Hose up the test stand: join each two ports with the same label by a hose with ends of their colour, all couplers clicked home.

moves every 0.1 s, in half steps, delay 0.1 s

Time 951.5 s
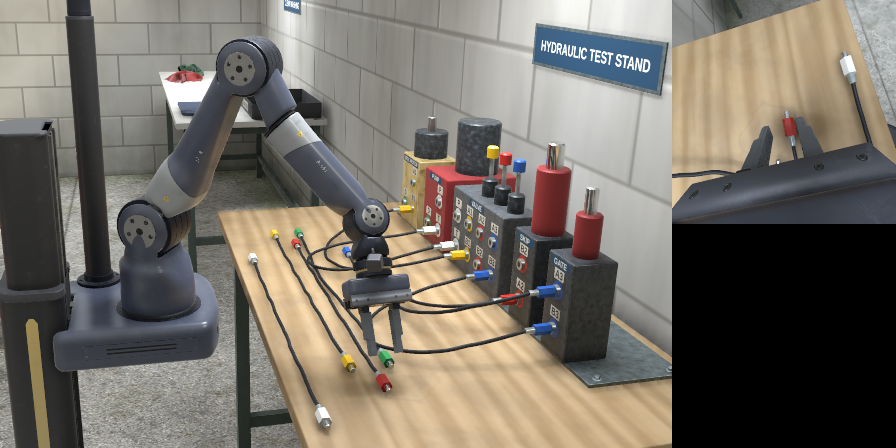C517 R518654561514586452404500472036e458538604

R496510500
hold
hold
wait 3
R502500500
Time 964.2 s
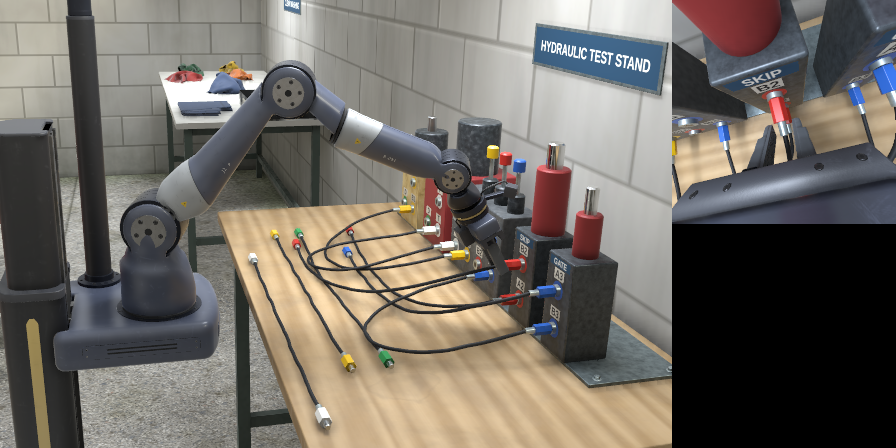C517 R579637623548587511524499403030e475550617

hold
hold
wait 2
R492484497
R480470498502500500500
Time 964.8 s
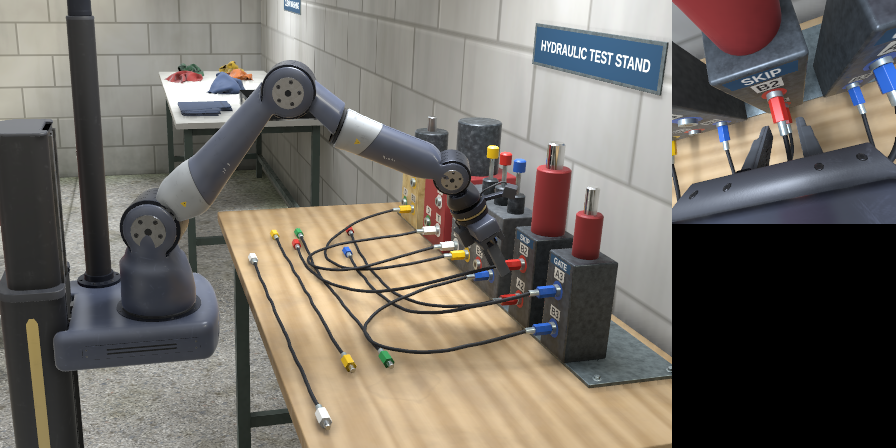C517 R579637623548587511524500403036e475550617

R455452503
R432442515500498500500
R416454537500492500500
R412476557500484500500
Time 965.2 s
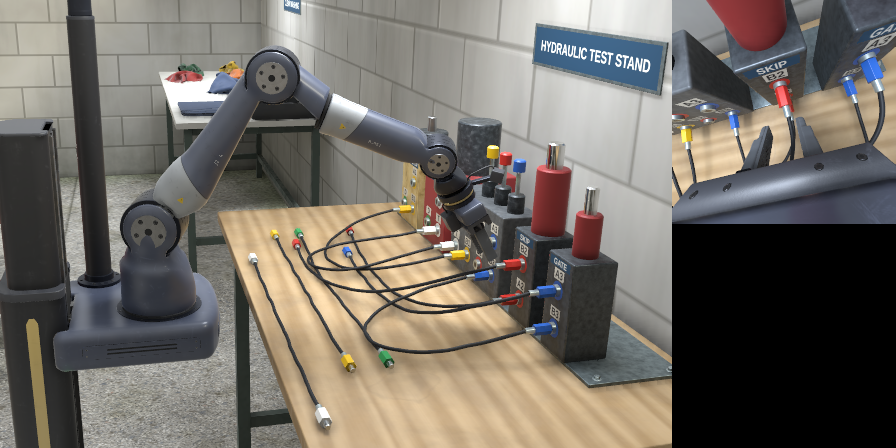C517 R570628624548587512524500403036e465542617

R416492572500476500500
R418500578500470502500
R421506580500468502500
R423508584500468500500
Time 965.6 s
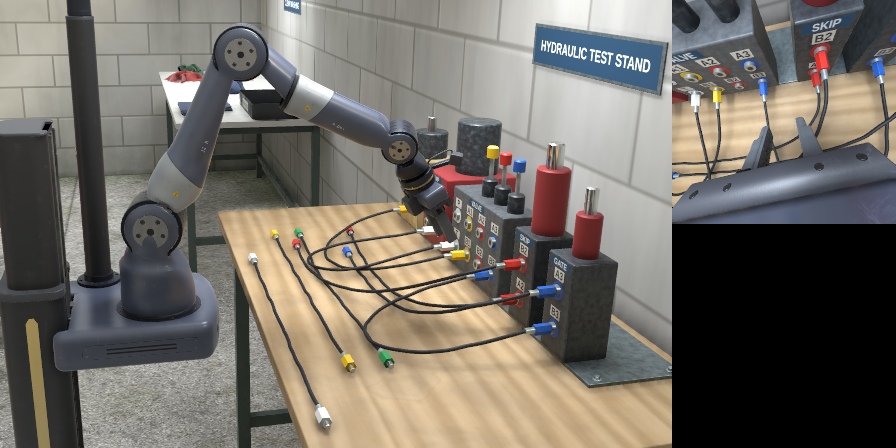C517 R551626639546587520540500408036e452533621

R427510587500468500500
R426510589500466500500
R429512587502468502500
R431514587502468502500
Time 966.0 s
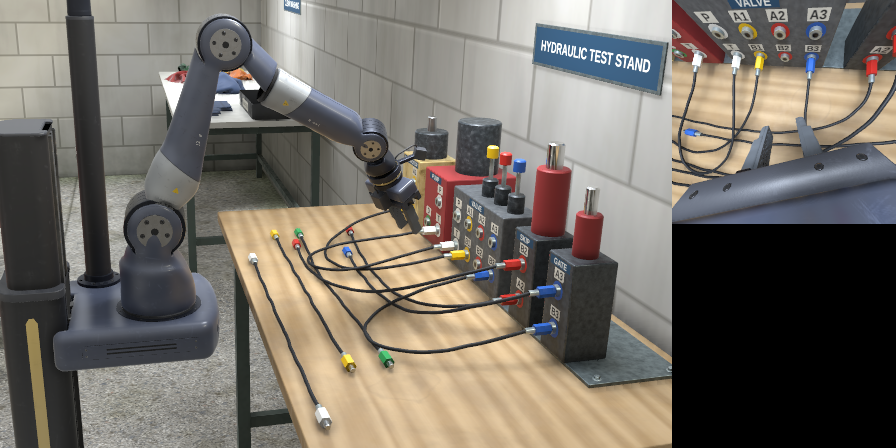C517 R535628658540587530561499421036e444530625

R430516589500468500500
R430514589500468500500
R433514588502468500500
R432518589502468500500
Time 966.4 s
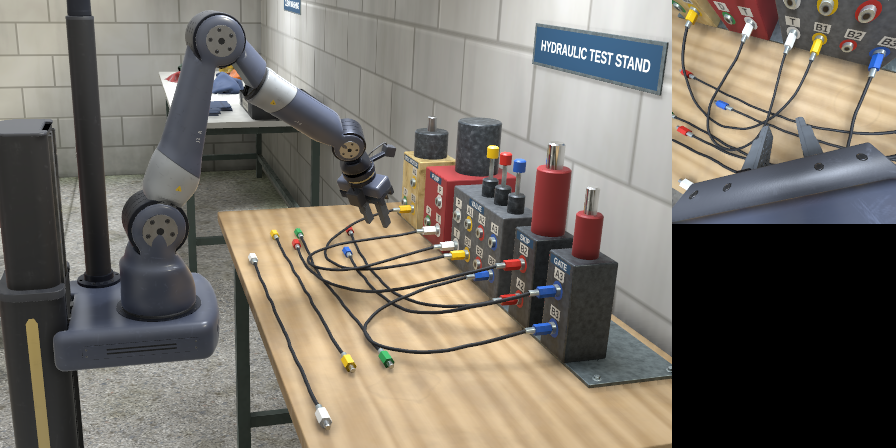C517 R519632678531587538578499438036e440529630

R433520588500468500500
R432520589500468502500
R432520589502468502500
R433522588502468500500
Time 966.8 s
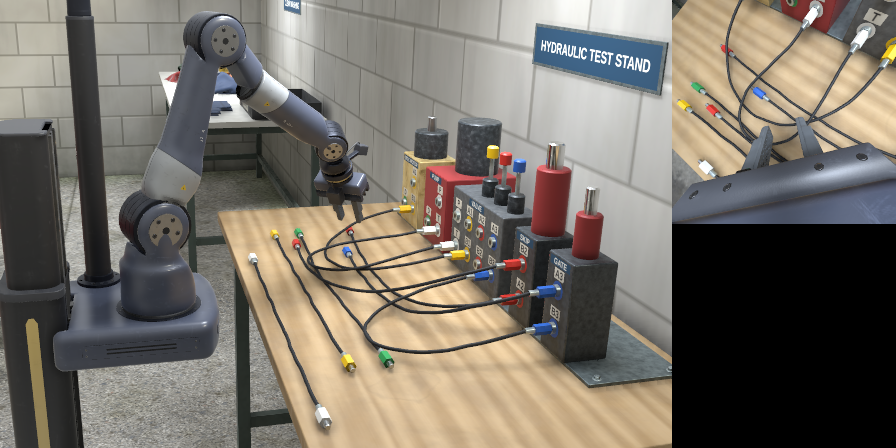C517 R504636698521587545591500459036e439530636

R435524588502468500500
R435526588502468500500
R435530586500468500500
R437532582500468500500
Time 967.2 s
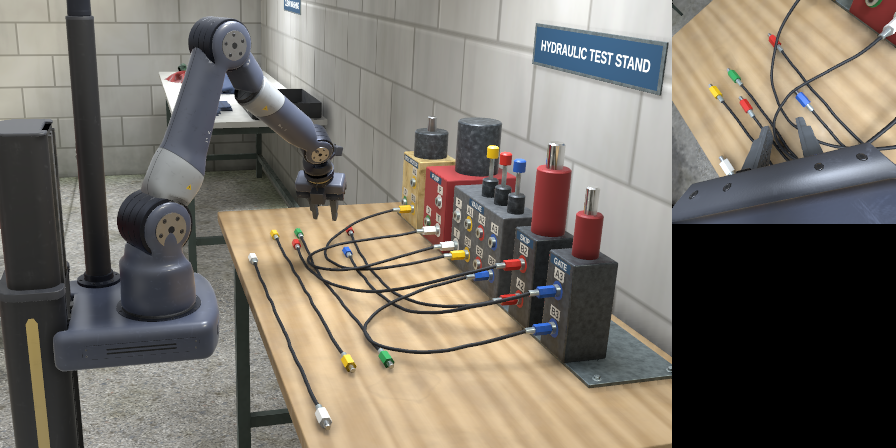C517 R490642717509587549598500482036e440533646

R440538578502468502500
R446542571502468502500
R460542552502474500500
R472538533502480500500
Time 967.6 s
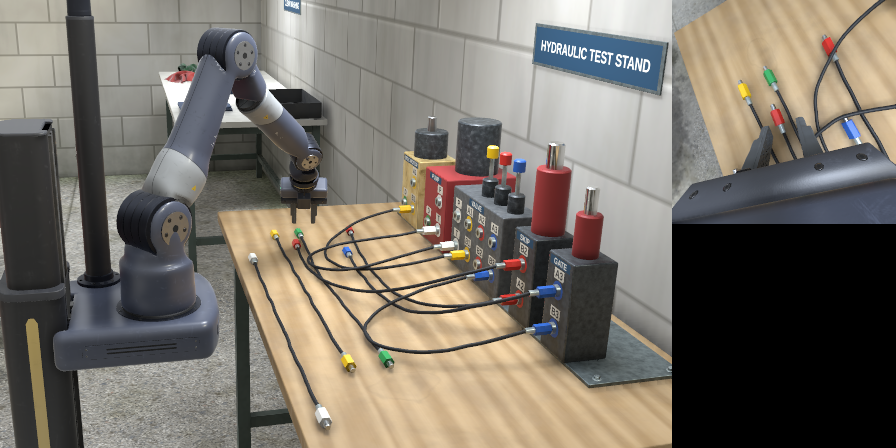C517 R477650735496587549600501507036e443540659

R487524513500488500500
R496514504
hold
hold
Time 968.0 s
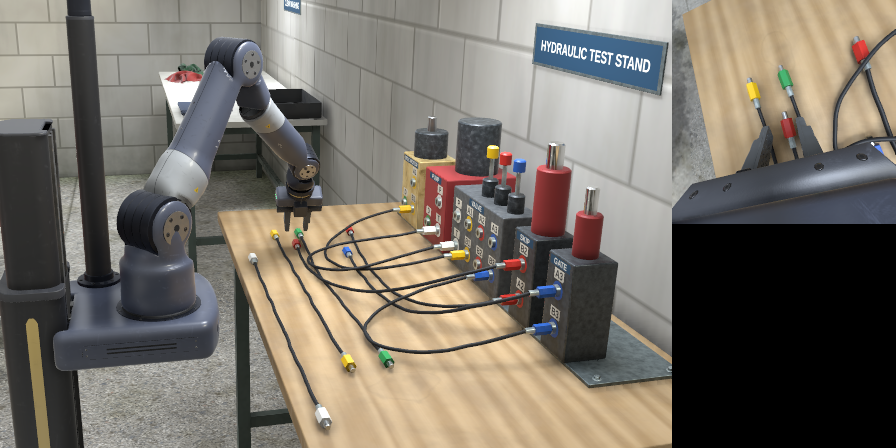C517 R473656740491587549599500517036e445544665

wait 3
R500498496
hold
R498500496
hold
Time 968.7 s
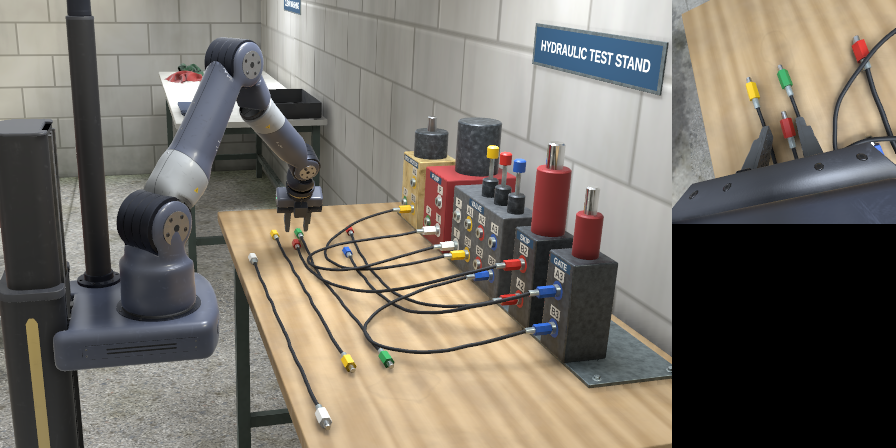C517 R473656740491587549599500517036e445544665

hold
R502500484502500500484
R503506472
R506516466
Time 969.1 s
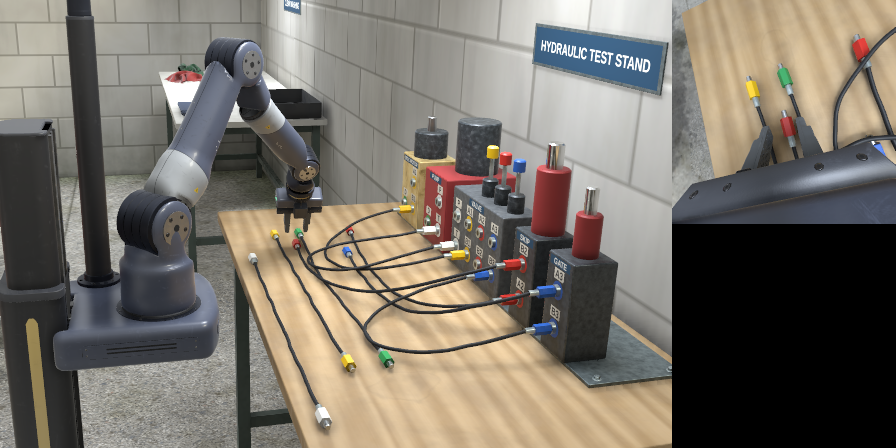C517 R473657738491587549599500517032e445544664

R504528464
R503538474
R502542484
R501532492
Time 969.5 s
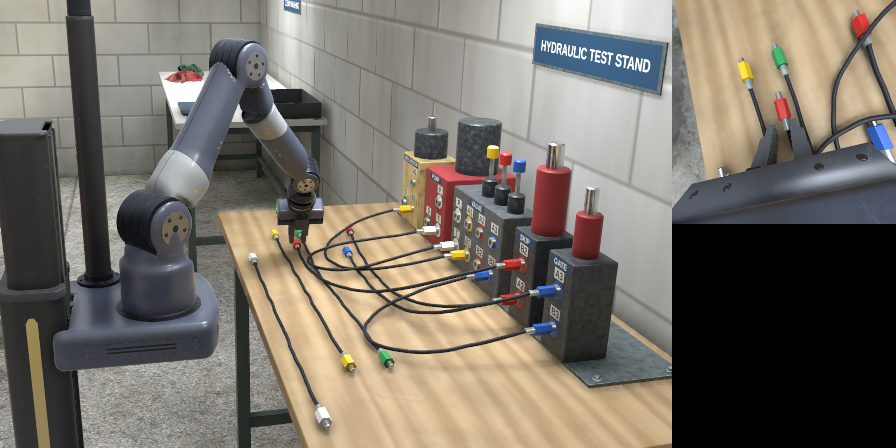C517 R474663732491586550599500517020e448545664

R500518496500498498511
R500508498
R500502500500500500500
R497502508
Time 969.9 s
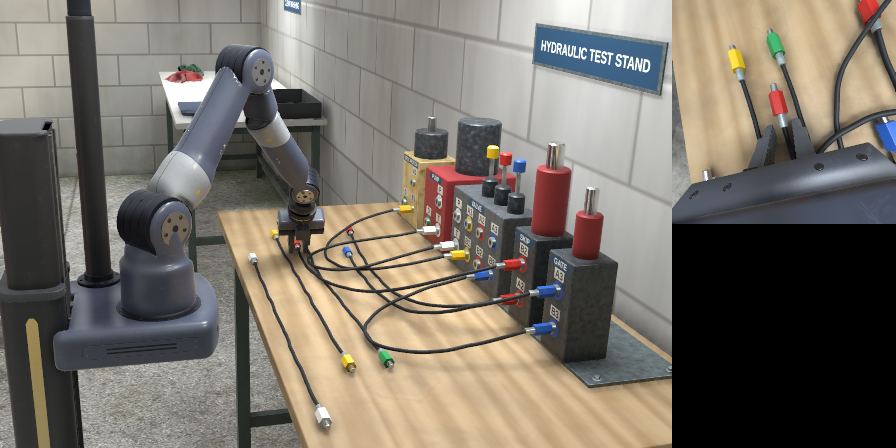C517 R475668731492586550598499517029e450548666

R494502519
R493502531
R495500534
R495500530
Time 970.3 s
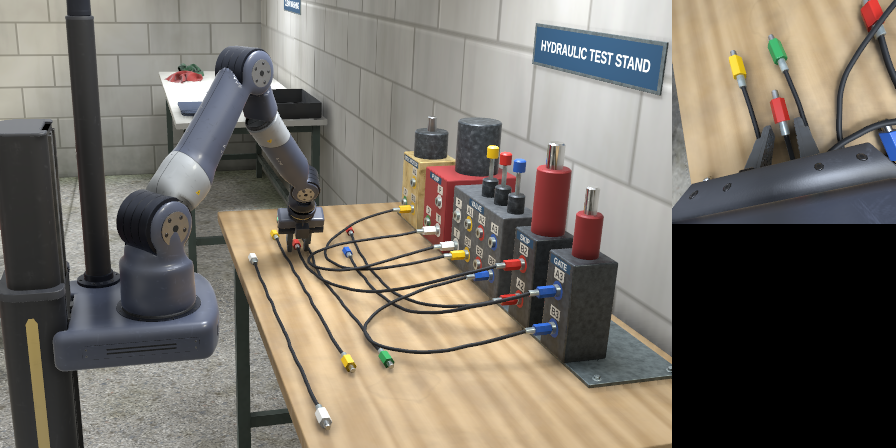C517 R474668735491587549598500517031e450549668

R496500520
R497500510
R500500504502500500469
R500500500
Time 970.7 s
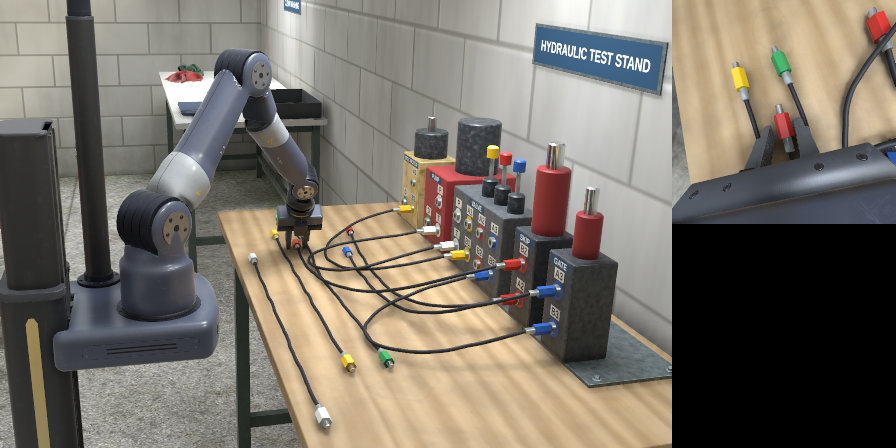C517 R473668739491587549598500517031e449550670

hold
hold
hold
hold
R500490498
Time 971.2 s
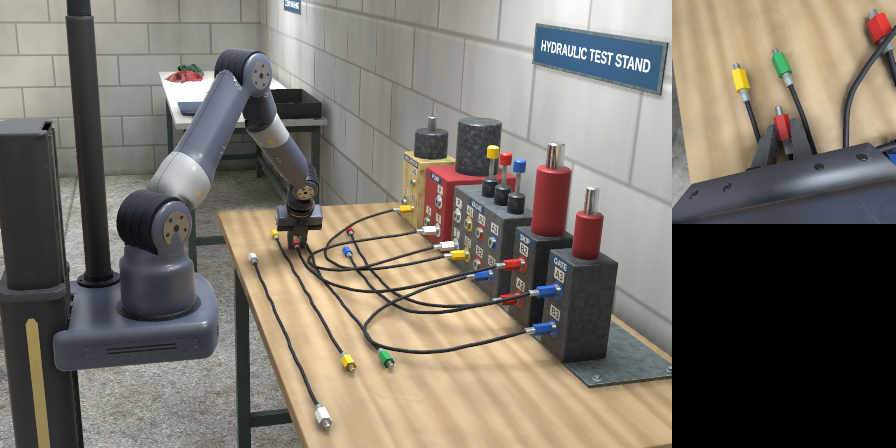C517 R473668739491586550598500518020e449550670

R502474496500502498500
R511446493500506498500
R523424488500512500500
R541424474500524500500
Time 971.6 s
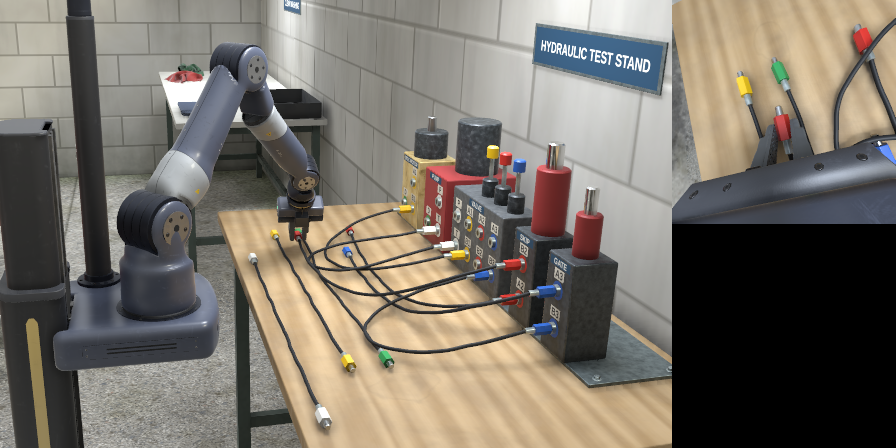C517 R475660739493586550599499514020e447547667

R556436462500534500500
R563456450500536500500
R566472441500536500500
R567480433500538500500
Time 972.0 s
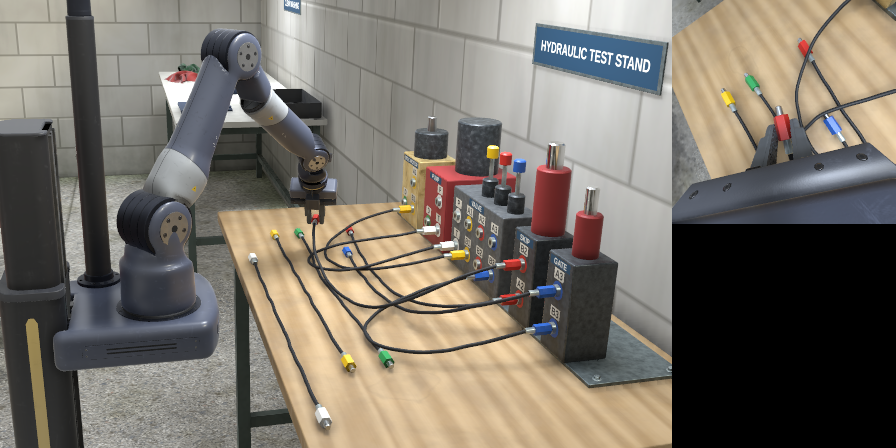C517 R487648730505586550599500490020e444539656

R566486428500538500500
R560490426500538500500
R560492424498538498500
R560496422498536500500
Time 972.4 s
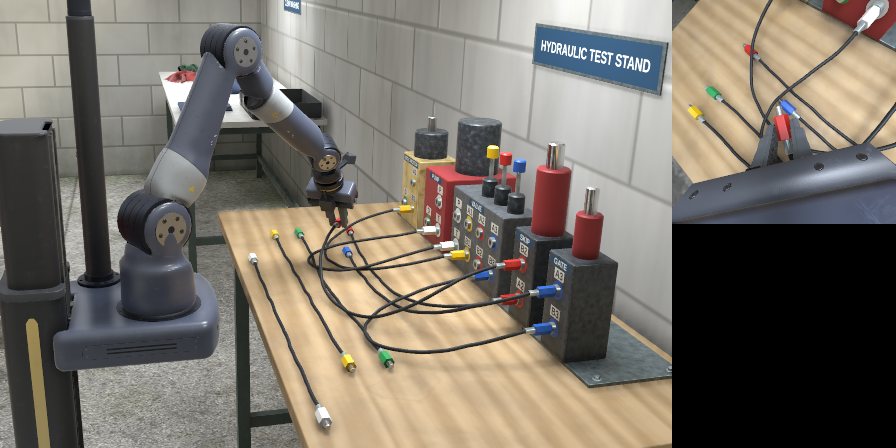C517 R502645714519586547592500461020e445536649

R560496422500536500500
R558498422500538500500
R558500424500538500500
R560504424498538500500
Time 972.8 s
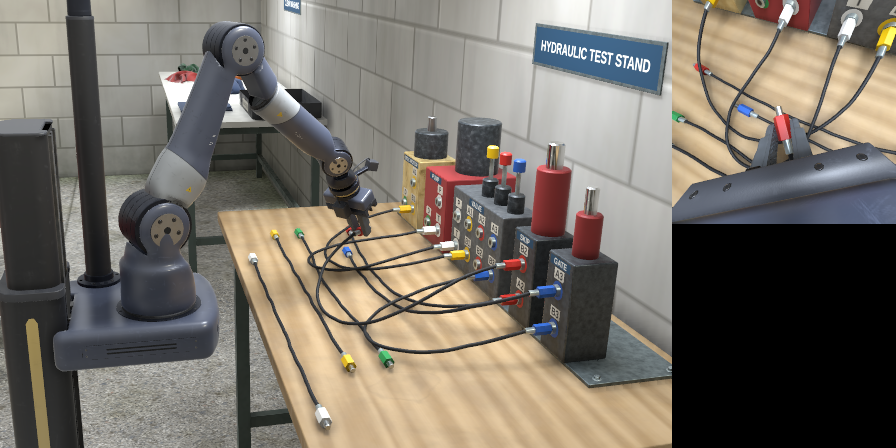C517 R515645698531586539577500437020e447535643

R562506424498538500500
R564510428500536500500
R565514432500536498500
R570518441498538498500
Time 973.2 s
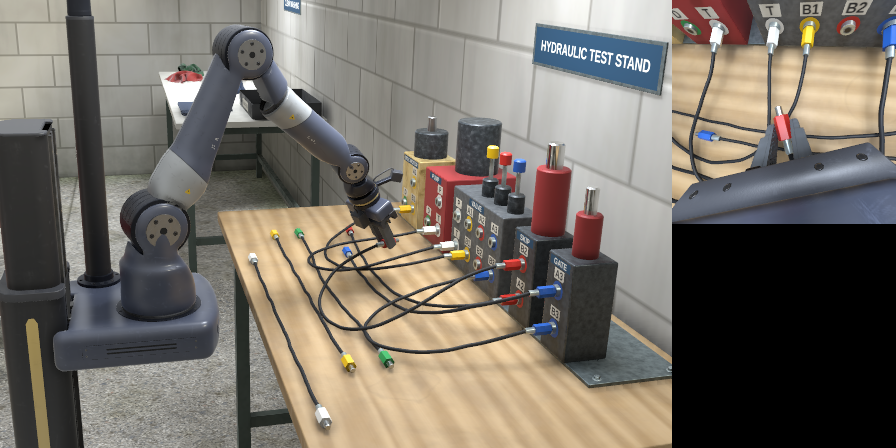C517 R529647682541587528557500417020e452536639

R575522452500538500500
R578526466500536500500
R578526482500532500500
R571520495500524500500
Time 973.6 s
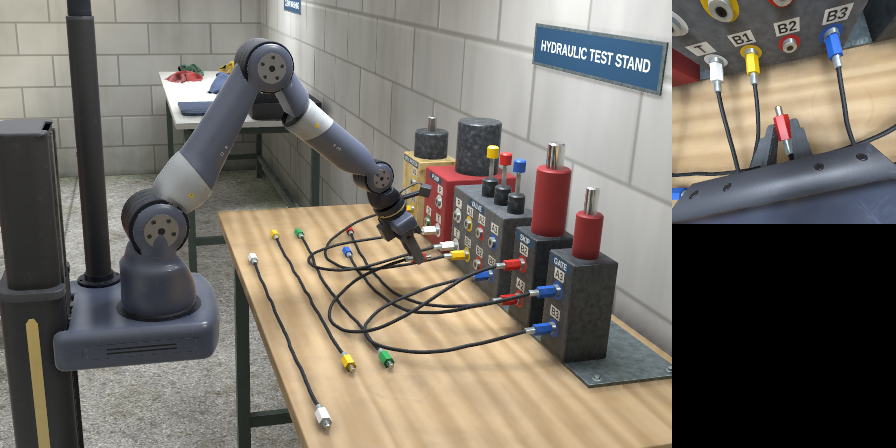C517 R547652673547587515532500405020e462542639

R560514504500512500500
R546506507
R530502505500502498500
R516498504
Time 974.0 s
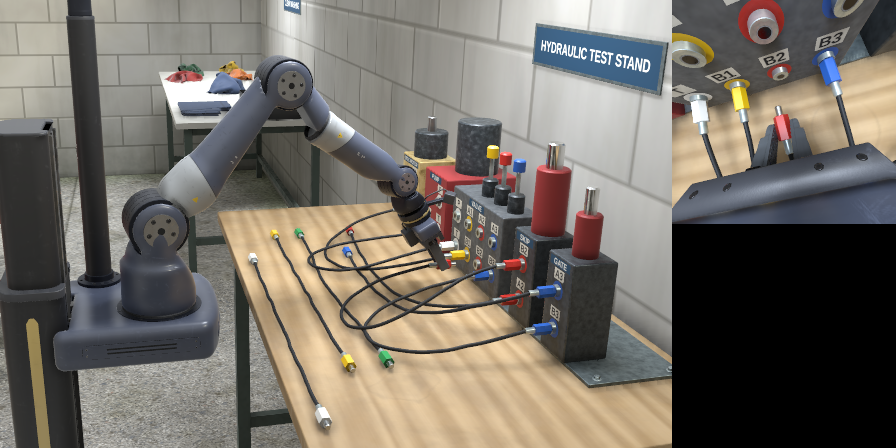C517 R559655674548587511523500403020e471550642

R506496503
hold
R498498498
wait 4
R498498500
hold
hold
hold
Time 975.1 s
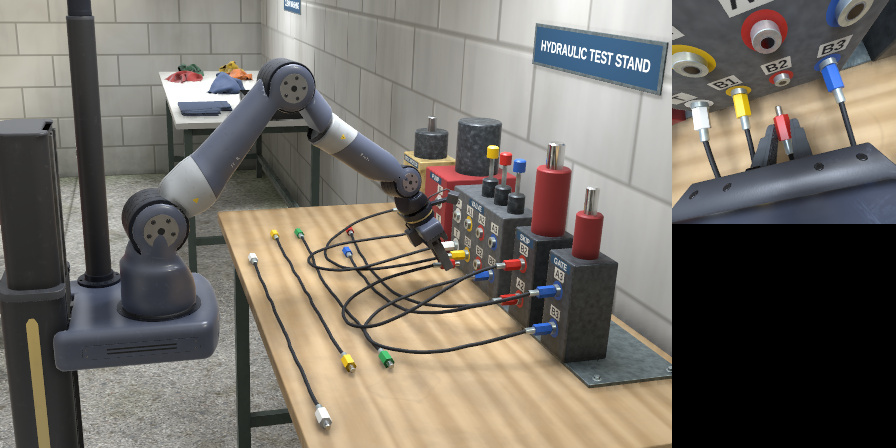C517 R561655674549587511523499403020e472552643

R505496492
R513496487
R520498486502498500500
R521500490
R523498494500500500500
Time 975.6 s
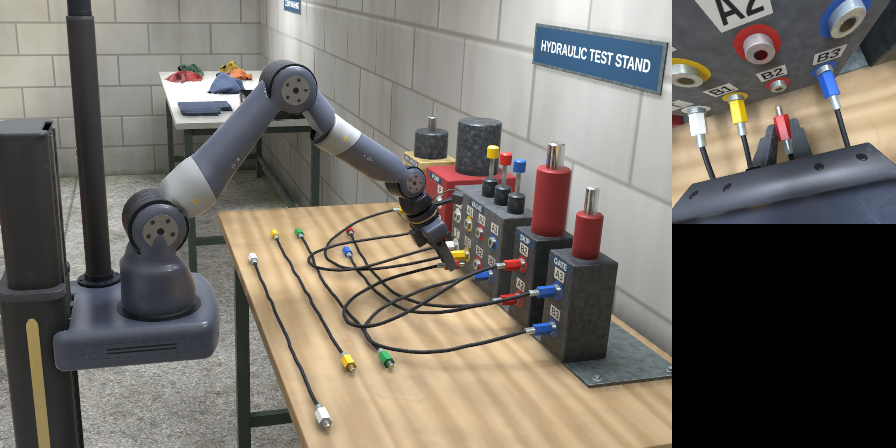C517 R563655672548587512524500403020e473553642

R518498498
R518498502
R522496504
R526496505
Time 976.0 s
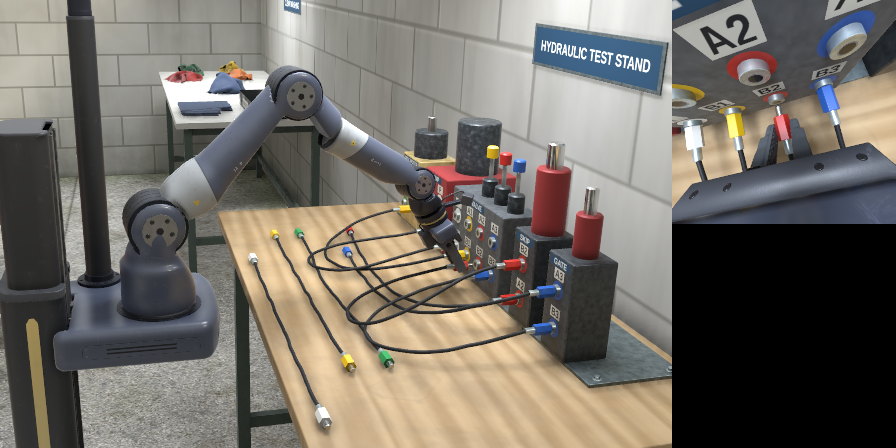C517 R568655672548587512524500403020e476556642

R528496505500500498500
R533496507502500496500
R537496510503500494500
R537496508
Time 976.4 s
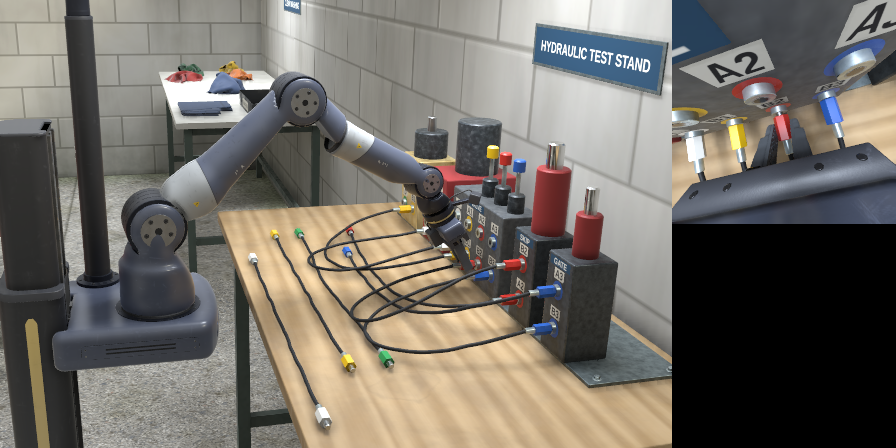C517 R572655673547588511523500403020e478559642

R531496507
hold
R527496507
R512496503
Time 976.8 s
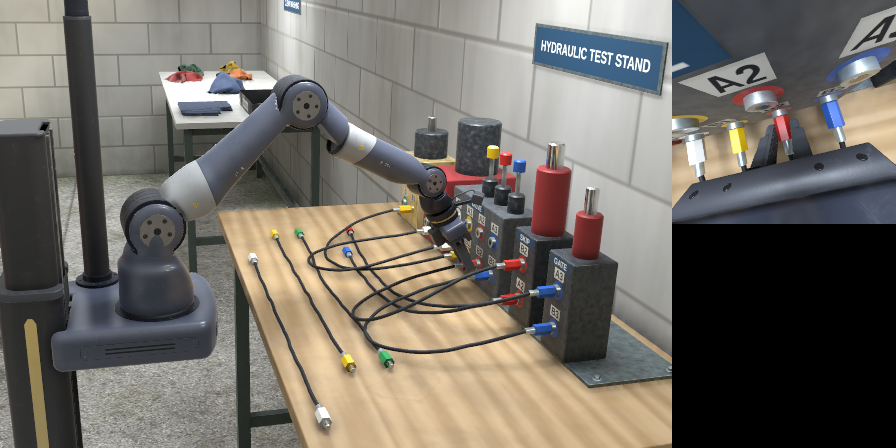C517 R573655673546588511524500403020e479560642

R494498499501500494500
R492498497
hold
hold
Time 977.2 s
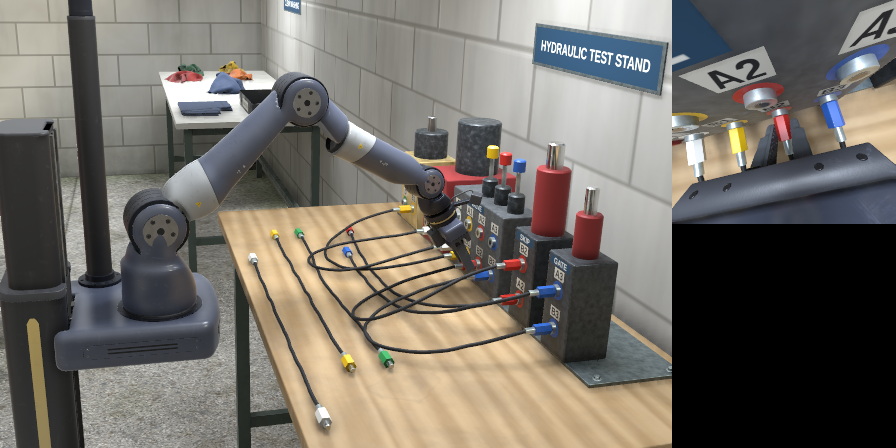C517 R573655673548587511524500403020e478558642

R496498498500500500516
R496496500
R492486497
R484474496
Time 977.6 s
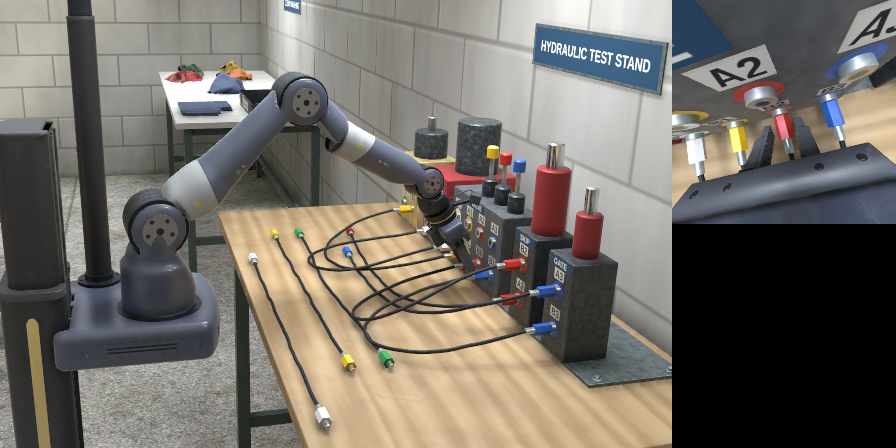C517 R572655673548587511524500403036e478558642

R464456500
R443446510500498500500
R431454529500490500500
R426472551500480500500
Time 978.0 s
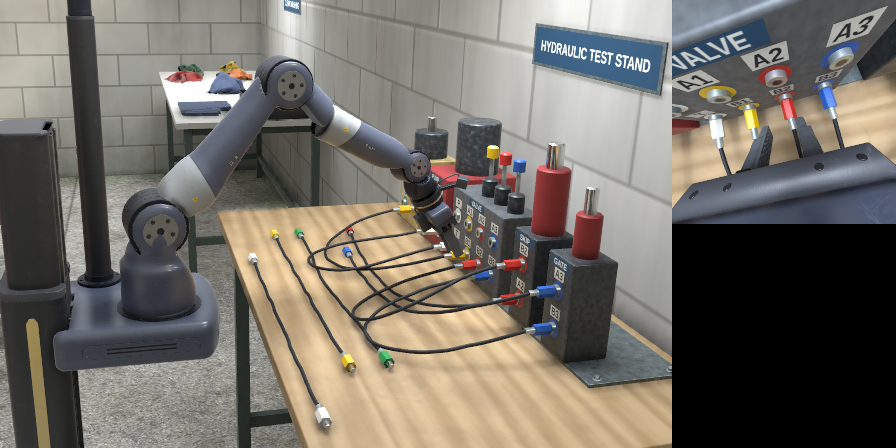C517 R563646675548587512525500403036e471550641

R430484569500472500500
R438490576502466500500
R443496581500464502500
R445498585500464502500
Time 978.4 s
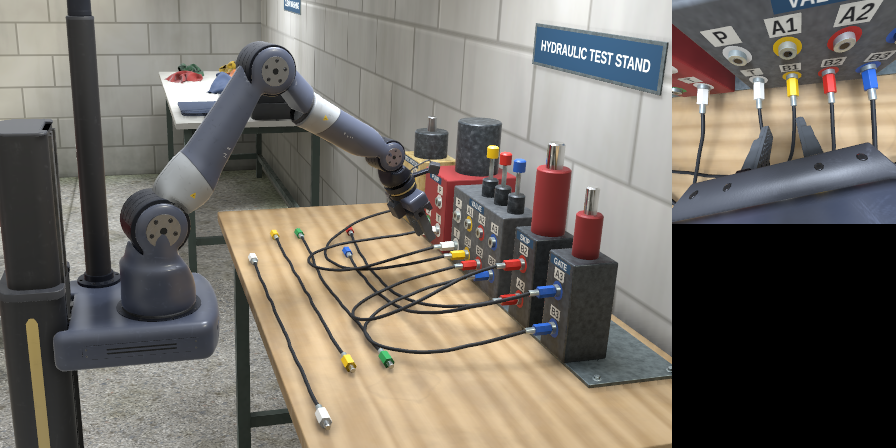C517 R549643690544587523546500411036e462544644

R447498589500462500500
R451498585502462500500
R453498588502464500500
R453500588500464500500
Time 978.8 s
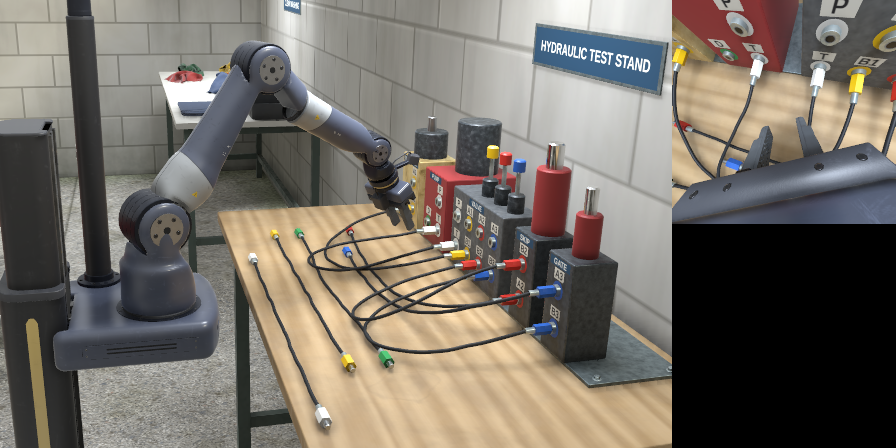C517 R537643710536587534569500428036e459544650

R452500590500462500500
R455502588502464500500
R457504586502464500500
R457504586500462500500
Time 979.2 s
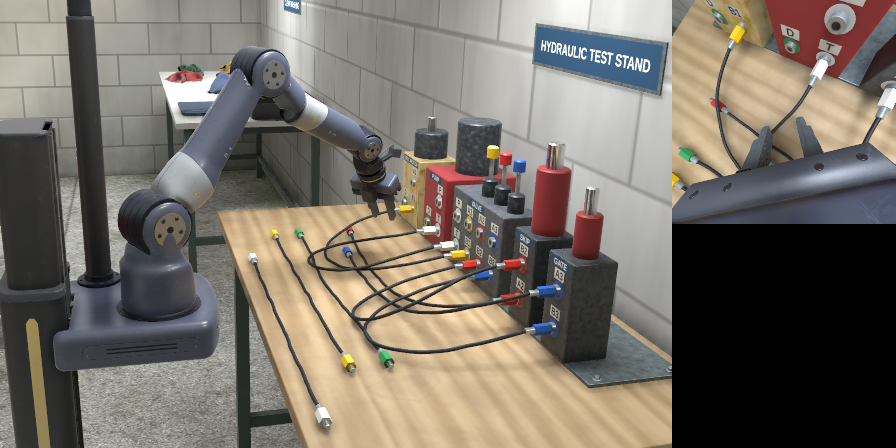C517 R527643730525587543586500450036e458548657

R457508586500464500500
R457510586502464500500
R455514586502464500500
R457518584500464500500
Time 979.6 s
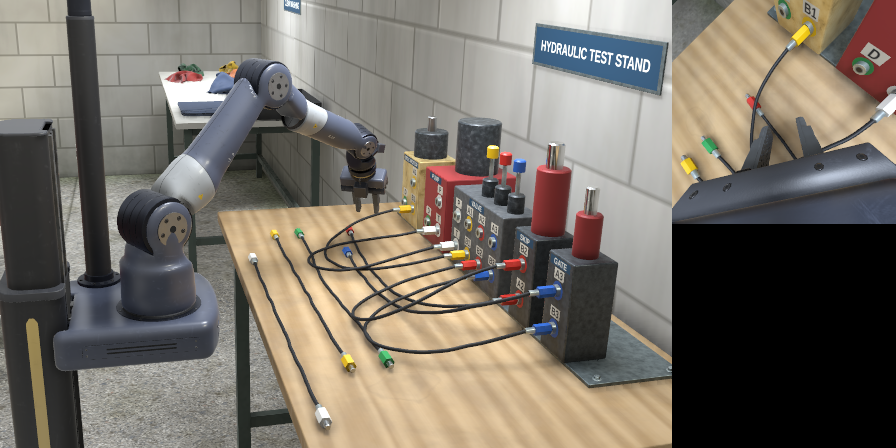C517 R518646750512587548597500476036e459554667

R460524578500464500500
R465530569502464500500
R473534549502470500500
R483534528500476500500
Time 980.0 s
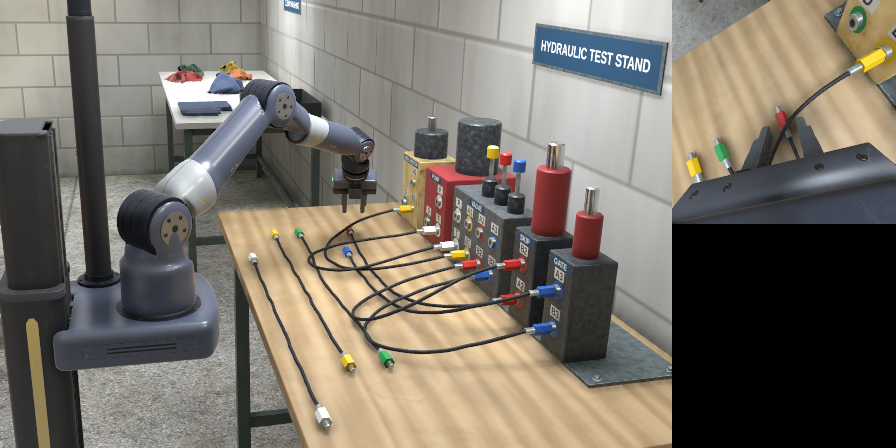C517 R510652767498587549600500503036e461566677

R491522513
R498510504502496500500
R498502498
hold
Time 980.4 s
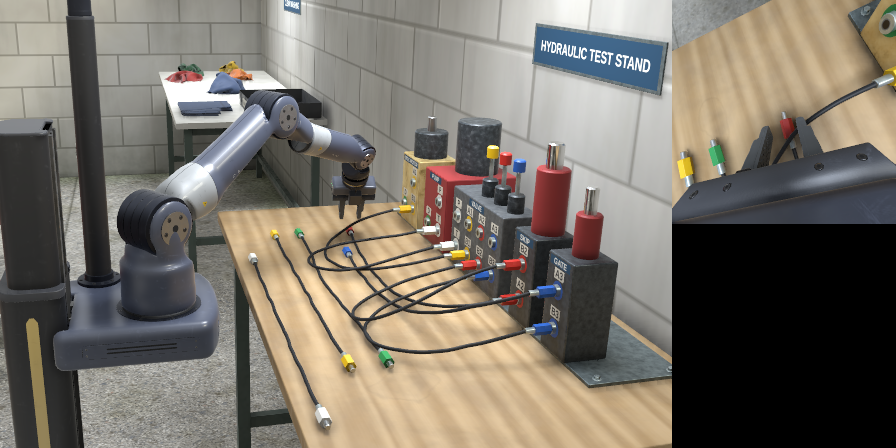C517 R508657770494587549599500512036e462573680

hold
R500496498
R500498496500500500484
R502500482
R504502466
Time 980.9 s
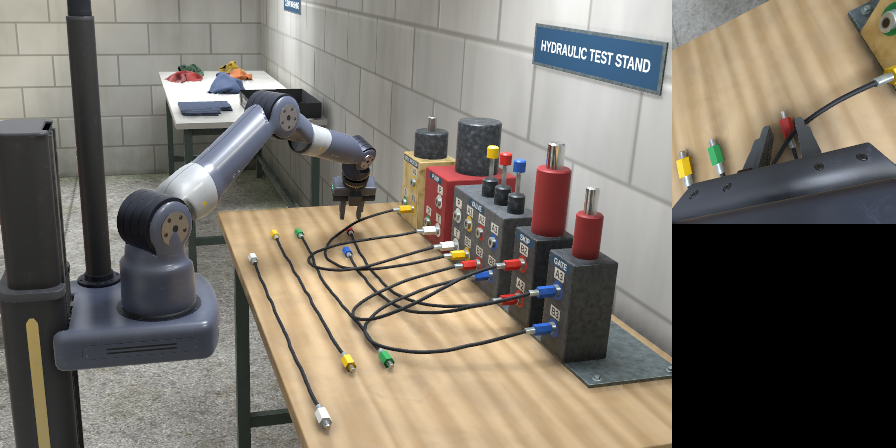C517 R508657769494587549599500512029e463573680

R505508454
R505520450
R504534458500498500500
R503540472
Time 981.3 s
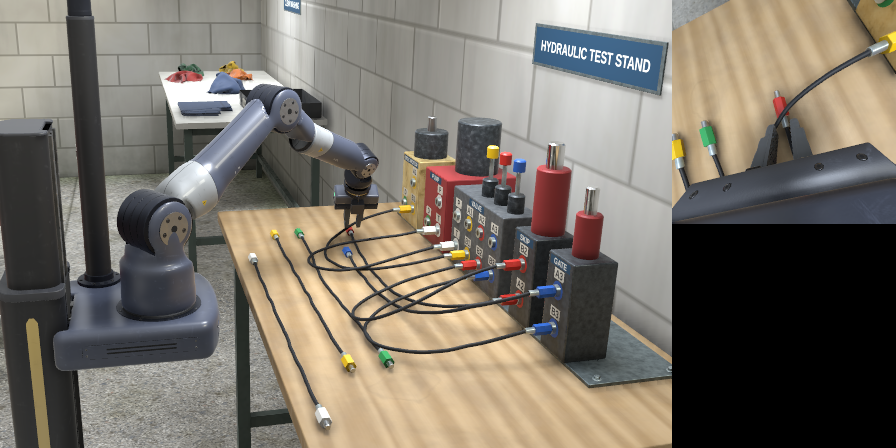C517 R510661760494587549599500512020e464569676

R499534486
R499520494500500498511
R498510498
R498504500
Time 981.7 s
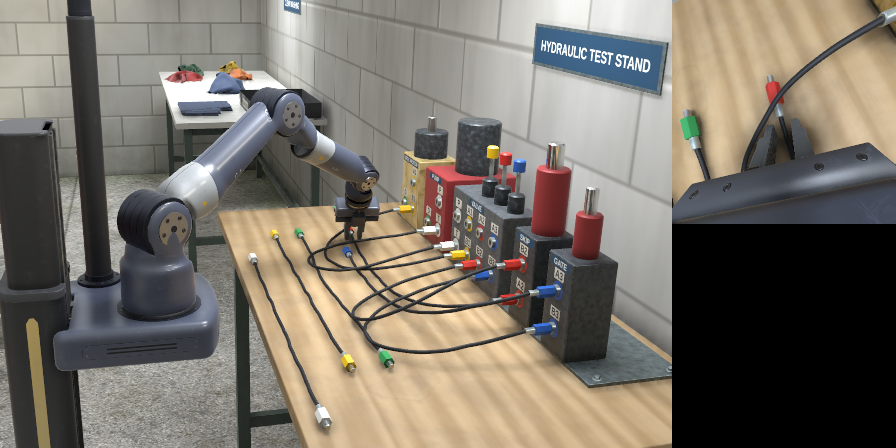C517 R510667757494587549599500512027e465571676

R497500508
R496498518
R493498529
R493498533
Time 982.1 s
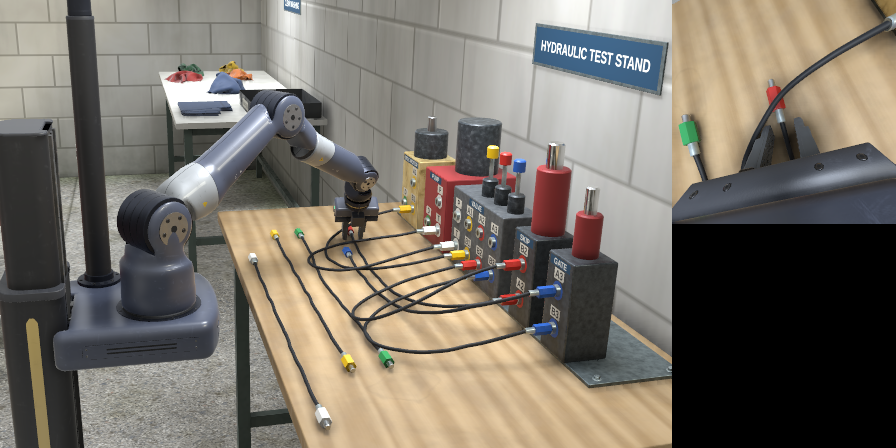C517 R510668760494587549599500513031e465572677

R494500536
R494498534502500500500
R495498526
R498496518
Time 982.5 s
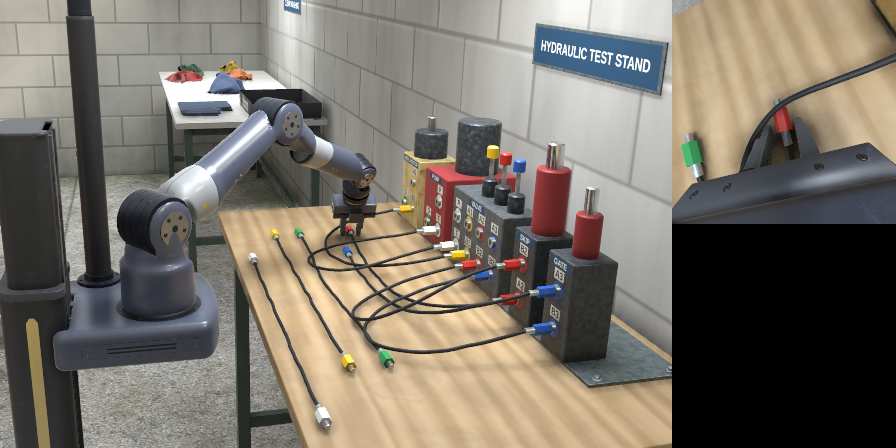C517 R509668768494587549599500513031e465577681

hold
R498498500
R498498498500500500469
hold
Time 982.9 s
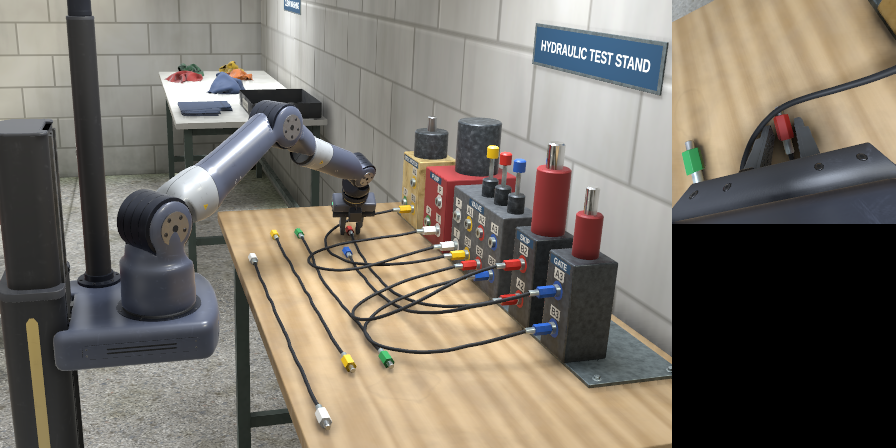C517 R508668769494587549599500513031e464579682

hold
hold
hold
hold
R502496484
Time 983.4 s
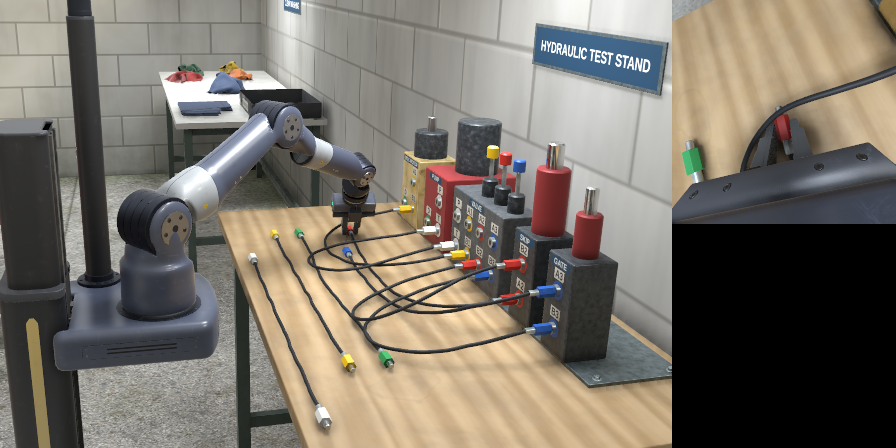C517 R508668769494587549599500513020e464579682

R504492466
R506474442
R507450428
R506420444500502500500
